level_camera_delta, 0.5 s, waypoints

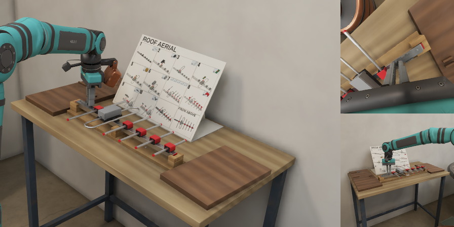R -237 658 1462, 0 100 0, -42 0 91, 10. Camera 731, 3 42 91, 100 -8 0

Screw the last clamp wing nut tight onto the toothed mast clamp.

R501475512500494500501
